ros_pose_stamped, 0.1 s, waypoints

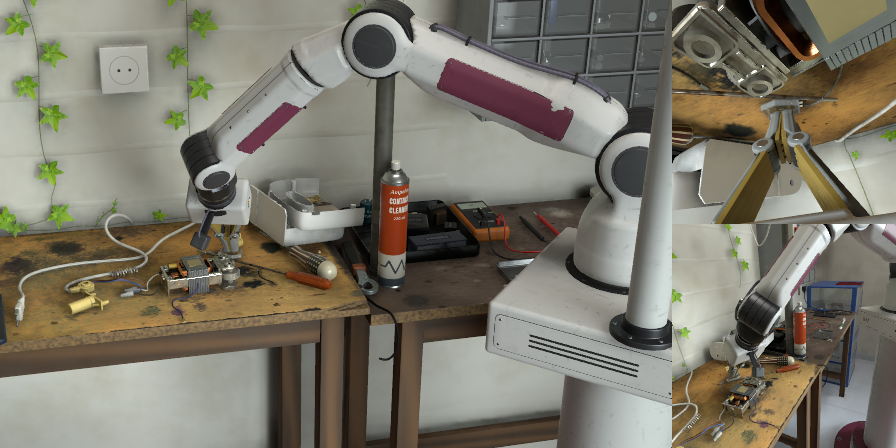R 703 26 27, 27 -56 -78, 90 44 -1, 0. Camera -355 1478 845, 46 -79 -40, -86 -51 2
pose: {position: {x: 0.7029, y: 0.0255, z: 0.0266}, orientation: {x: 0.499, y: 0.802, z: -0.177, w: 0.278}}
gripper: {position: 0.0000}

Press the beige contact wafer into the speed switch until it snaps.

pose: {position: {x: 0.7029, y: 0.0255, z: 0.0316}, orientation: {x: 0.500, y: 0.804, z: -0.173, w: 0.273}}
